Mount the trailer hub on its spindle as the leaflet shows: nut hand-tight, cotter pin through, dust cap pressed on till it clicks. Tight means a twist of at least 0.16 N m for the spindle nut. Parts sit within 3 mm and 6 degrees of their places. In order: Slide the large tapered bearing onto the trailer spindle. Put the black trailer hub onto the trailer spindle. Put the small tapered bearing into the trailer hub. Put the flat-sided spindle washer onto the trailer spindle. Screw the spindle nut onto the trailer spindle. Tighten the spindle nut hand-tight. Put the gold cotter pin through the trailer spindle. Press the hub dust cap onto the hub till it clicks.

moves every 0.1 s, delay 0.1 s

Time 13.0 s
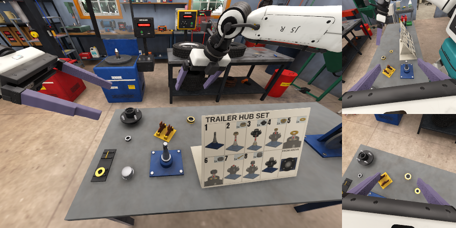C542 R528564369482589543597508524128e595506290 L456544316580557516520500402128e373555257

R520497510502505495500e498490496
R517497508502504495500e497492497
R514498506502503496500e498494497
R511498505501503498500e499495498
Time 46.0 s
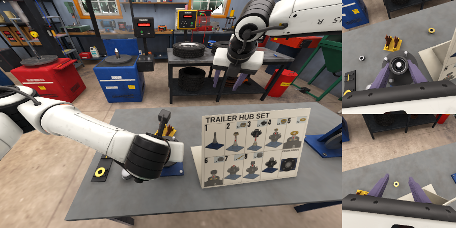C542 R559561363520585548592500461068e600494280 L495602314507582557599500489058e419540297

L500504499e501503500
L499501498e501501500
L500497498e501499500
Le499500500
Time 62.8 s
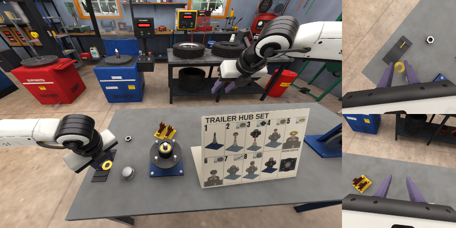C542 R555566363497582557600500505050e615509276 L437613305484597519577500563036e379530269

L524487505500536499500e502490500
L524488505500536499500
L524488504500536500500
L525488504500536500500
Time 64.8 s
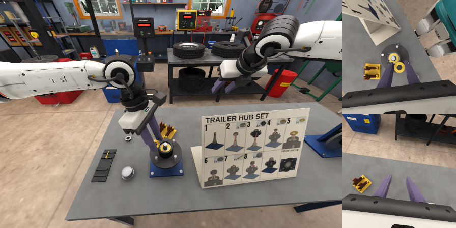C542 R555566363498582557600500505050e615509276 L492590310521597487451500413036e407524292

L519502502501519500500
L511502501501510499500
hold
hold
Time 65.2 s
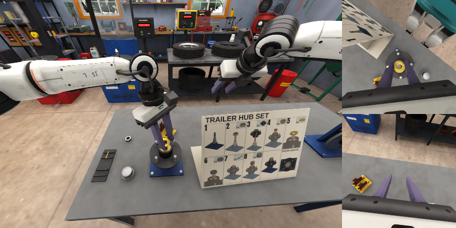C542 R555566363497582557600500505050e615509276 L497590311519597484435500424036e414526295

L500501500500500500500
L500501500
hold
hold
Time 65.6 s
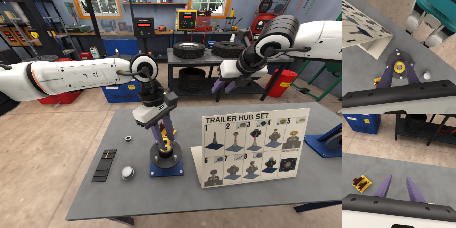C542 R555566363497582557600500505050e615509276 L497590311519597484435500424036e414526295

hold
L500501500
L500503500500501501500
L500505500
L500506501500501500500
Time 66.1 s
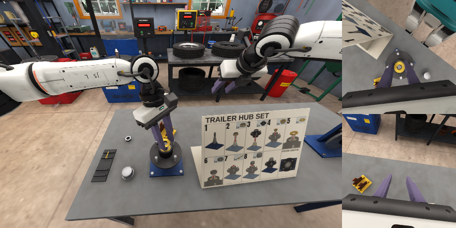C542 R555566363497582557600500505050e615509276 L497592311518597484434500424036e414526295

L500506501
L500507500
L500508500
L500509500
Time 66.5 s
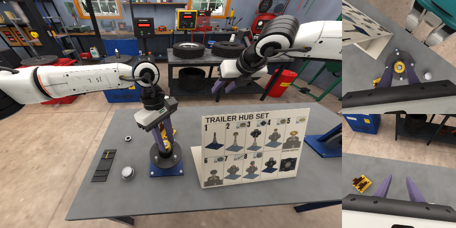C542 R555566363497582557600500505050e615509276 L497595311519597484434500425036e414528295

L500507500
L500505500
hold
hold
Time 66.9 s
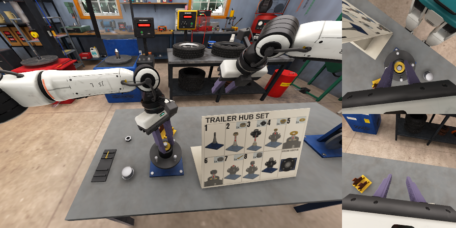C542 R555566363497582557600500505050e615509276 L497597311519597484434500425036e414529296

L500500500
hold
L500500500500500500512
hold
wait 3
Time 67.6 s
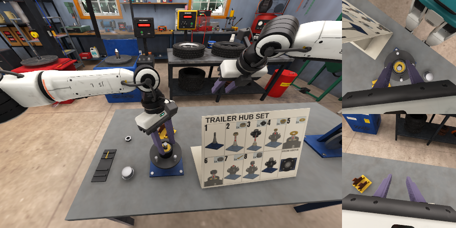C542 R555566363497582557600500505050e615509276 L497597311519597484434500425048e414529296

hold
L488497507500497500500
L475496516501492501500
L465502523502480503500e477493489
L460511527502469505500
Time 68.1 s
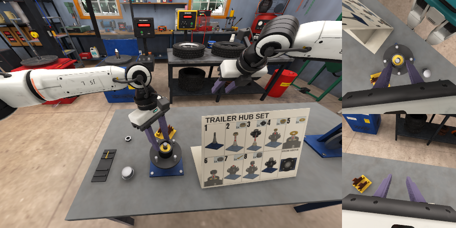C542 R555566363497582557600500505050e615509276 L488597317519598488447500415048e407528292

L458517528502464505500
L458519528502463505500
L458521527501463506500
L458522526500463506500
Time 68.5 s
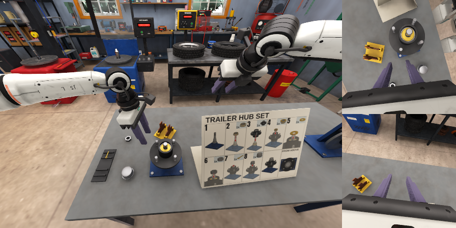C542 R555565363497582557600500505050e615509276 L467606331513599500508499400048e398529287

L458523525499463506500
L459524525499463506500
L460526524498463506500e502505502
L462527522497465505500
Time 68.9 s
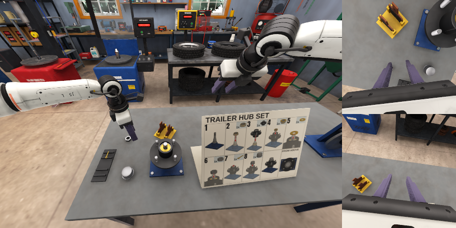C542 R555565363497582557600500505050e615509276 L451616340504600502555499417048e397532287

L471525516498473504500
L480522511499483503500
L491513506500492501500
L498504502
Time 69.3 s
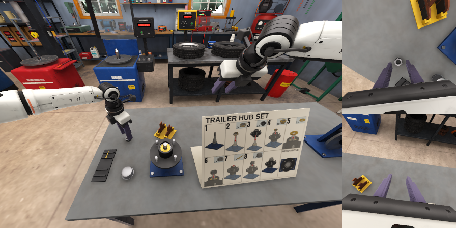C542 R555566363497582557600500505050e615509276 L441625346500600500577500436048e398536288

hold
L500500500
hold
hold
L500507499
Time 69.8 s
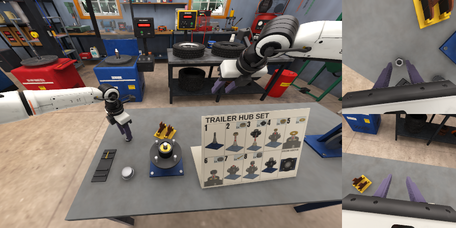C542 R555566363497582557600500505050e615509276 L441625346500600500577500436048e398536288

L500514499
L500515500
L500511501
L500507500
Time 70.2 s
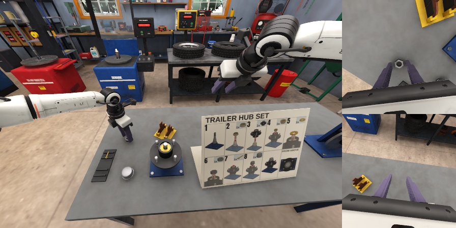C542 R555566363497582557600500505050e615509276 L441631346500600500577500436048e399539288

hold
hold
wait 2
L500500500500499501476
hold
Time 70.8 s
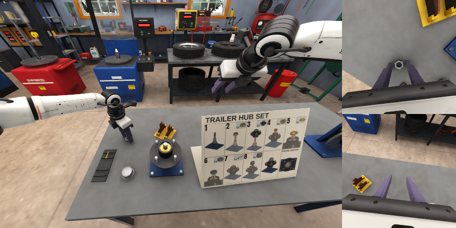C542 R555566363497582557600500505050e615509276 L441632346500600500577500436048e399539289

L500500500500500500500
hold
hold
hold
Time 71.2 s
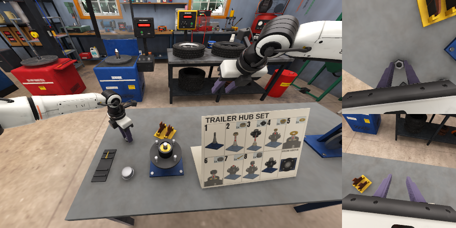C542 R555566363497582557600500505050e615509276 L441632346500600500577500436028e399539289

hold
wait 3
L504486498500498500492
L509472494500494500500
L517464490500482500500
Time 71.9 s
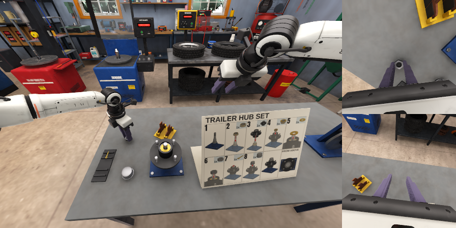C542 R555566363497582557600500505050e615509276 L443626345500600501580501440028e398536288

L525463485499470500500
L530464482499465500500
L533467480499464500500e509478503
L534470479500464500500e511477503
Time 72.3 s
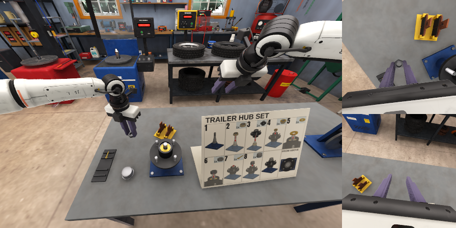C542 R555566363497582557600500505050e615509276 L455610337500600500599500486028e400527288

L535472478500464500500
L537474478499464499500
L538475478499464499500
L538477477500464500500
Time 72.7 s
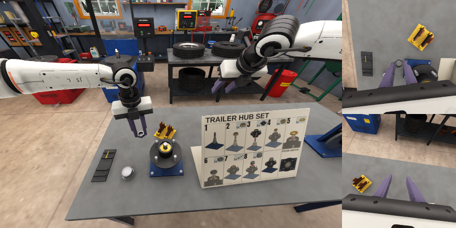C542 R555566363497582557600500505050e615509276 L472598327500600500592500540028e407518290

L538478476500464500500
L539480476499465500500
L539484477499466500500
L532492481500474500500
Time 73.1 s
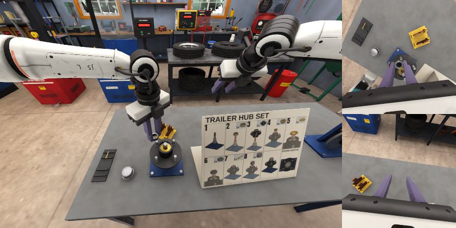C542 R555566363497582557600500505050e615509276 L489589317499600500559501581028e419510293

L523498486500484499500
L512501492500492499500
L504501498
hold
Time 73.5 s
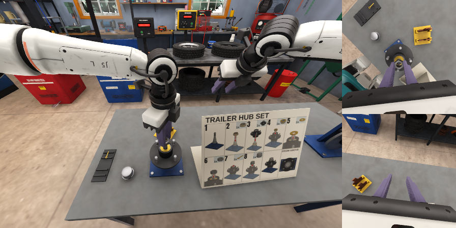C542 R555566363497582557600500505050e615509276 L495589313500600500546500589028e424509293

hold
hold
L500502500
L500503500
L500505499
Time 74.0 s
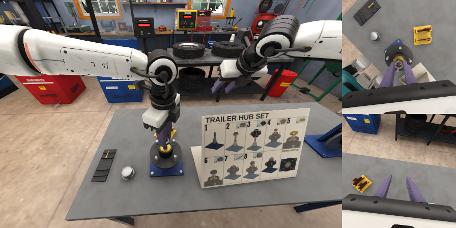C542 R555566363497582557600500505050e615509276 L495590313500600500546500589028e424509293

L500506499
L500507500
L500508500e501502501
L500509500e501501501
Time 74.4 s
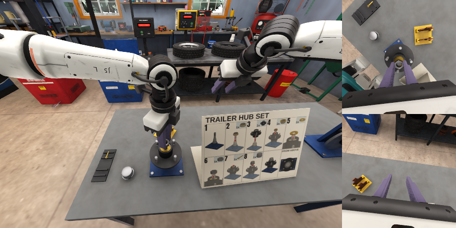C542 R555566363497582557600500505050e615509276 L495593313500600500546500589028e424510294

L500509500e501502501
L500508500
L500505500
L500502500
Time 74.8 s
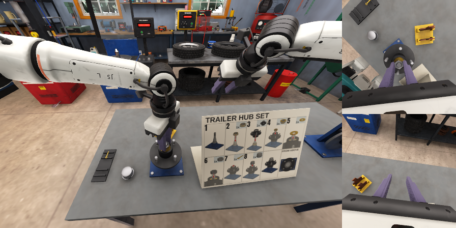C542 R555566363497582557600500505050e615509276 L495596313500600500546500589028e425511294

hold
hold
L500502500500522500500
L500502500500545500500
L500502500500553500500
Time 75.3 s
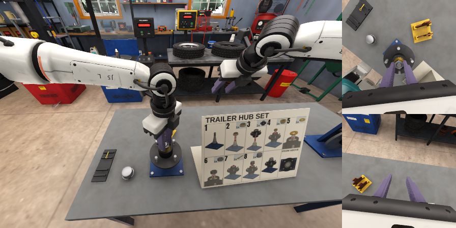C542 R555566363497582557600500505050e615509276 L495596313500600500579500562028e424513295

L500502500500553500500
L500502500499553500500
L500502500499553500500
L500502500500553500500
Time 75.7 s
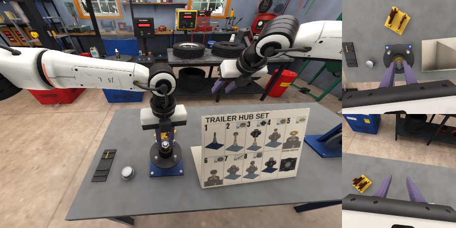C542 R555566363497582557600500505050e615509276 L495596313500600500599500486028e423517296

L500502500500553500500e499505501
L500502500500553500500
L500502500500553500500
L500502500500554500500
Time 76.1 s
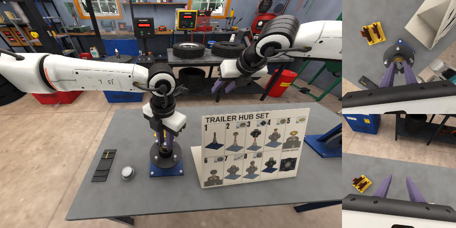C542 R555566363497582557600500505050e615509276 L495596313500600500567500425028e422520296

L500502500500554500500
L500501500500553500500
L500501500500553500500
L500501500500553500500
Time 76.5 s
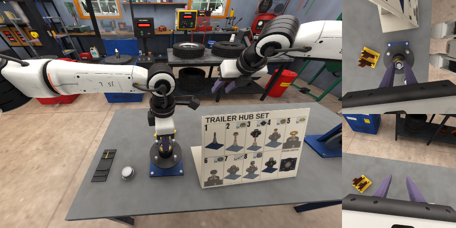C542 R555566363497582557600500505050e615509276 L495596313500600500492500400028e422523297

L500501500500553500500
L500501500500553500500e502503501
L500501500500553500500
L500501500500553500500
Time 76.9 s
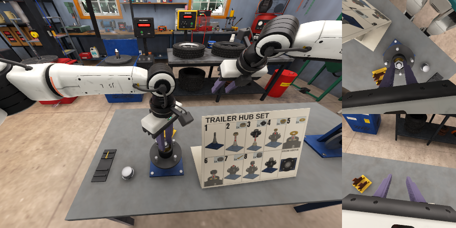C542 R555566363497582557600500505050e615509276 L495596313500600500422500437028e421525297

L500501500500552500500
L500501500500552500500
L500501500500553500500
L500501500500553500500
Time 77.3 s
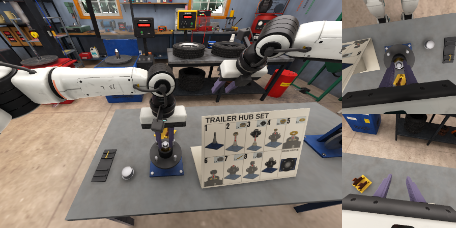C542 R555566363497582557600500505050e615509276 L495596313500600500401500513028e421528298

L500501500500552500500
L500501500500552500500e500500500
L500501500500549500500
L500501500500530500500
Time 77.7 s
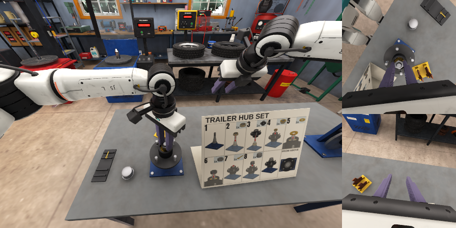C542 R555566363497582557600500505050e615509276 L495596313500600500439500579028e421529298

L500501500500510500500
hold
hold
L500501500500500500512
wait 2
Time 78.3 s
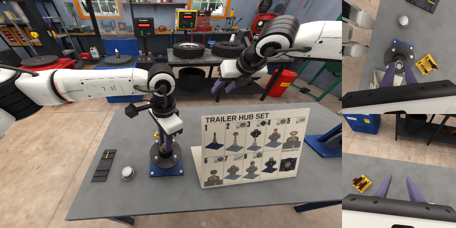C542 R555566363497582557600500505050e615509276 L495596313500600500447500585028e422529298

hold
hold
hold
L500499500500487500500
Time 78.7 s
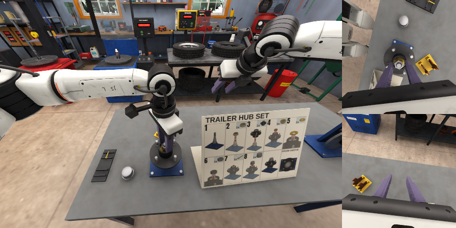C542 R555566363497582557600500505050e615509276 L495597313500600500444500583040e422529298

L500499500500466500500
L500500500500452500500
L500500500500448500500
L500500500500448500500
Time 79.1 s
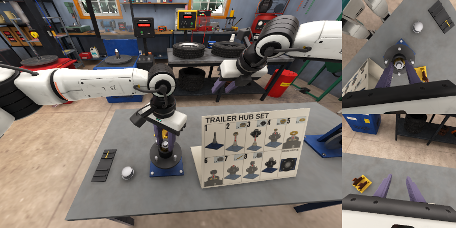C542 R555566363497582557600500505050e615509276 L495596313500600500407500536040e422528298

L500500500500448500500
L500500500500448500500
L500500500500447500500e500493499
L500500500500447500500
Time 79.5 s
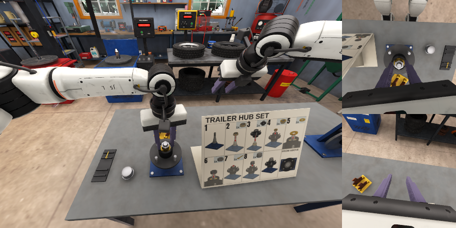C542 R555566363497582557600500505050e615509276 L495596313500600500414500448040e422526297

L500500500500448500500
L500500500500448500500
L500500500500448500500
L500500500500448500500
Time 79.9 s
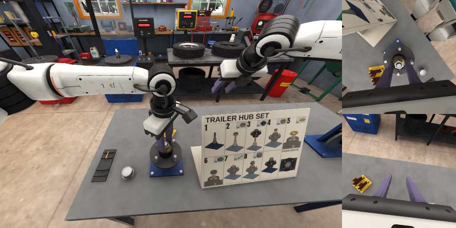C542 R555566363497582557600500505050e615509276 L495596313500600500477500403040e422524297

L500500500500447500500e501493499
L500500500500447500500
L500500500500448500500
L500500500500448500500
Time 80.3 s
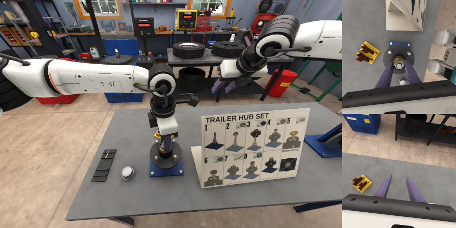C542 R555566363497582557600500505050e615509276 L495597313500600500555500416040e422522297

L500500500500448500500
L500500500501448500500e501490498
L500500500501448500500
L500500500500447500500
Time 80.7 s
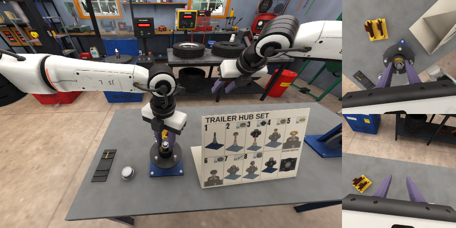C542 R555566363497582557600500505050e615509276 L495597313500600500596500472040e423518296

L500500500499447500500
L500500500500448500500
L500500500500448500500
L500500500500448500500e503488497
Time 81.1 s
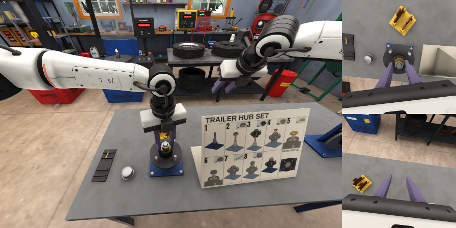C542 R555566363497582557600500505050e615509276 L495597313500600500587500550040e423516295

L500500500500447500500
L500499500500459500500
L500500500500481500500
hold
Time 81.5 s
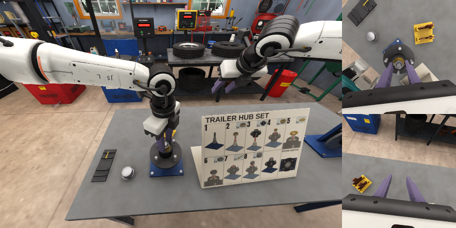C542 R555566363497582557600500505050e615509276 L495596313500600500546500589040e424512294

L500500500
L500500500500501500493
hold
hold
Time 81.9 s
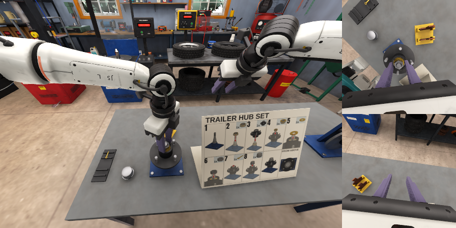C542 R555566363497582557600500505050e615509276 L495597313500600500546500589040e424512294

hold
L500500500500500500493
hold
L500500500500500500493
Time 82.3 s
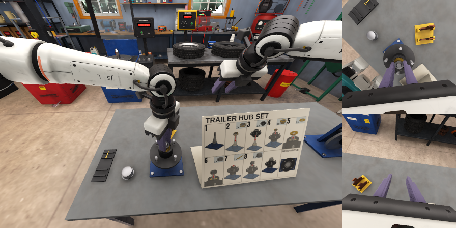C542 R555566363497582557600500505050e615509276 L495597313500600500546500589028e424512294

hold
L500500500500512500493
L500500500500533500500
L500500500500548500500
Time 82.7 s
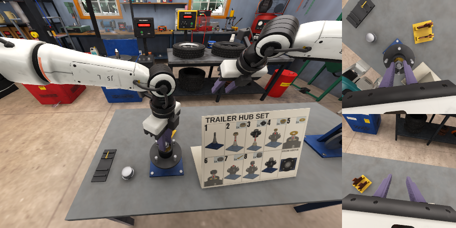C542 R555566363497582557600500505050e615509276 L495597313500600500566500575028e424513295

L500500500500552500500
L500500500500553500500
L500500500500553500500
L500500500500553500500
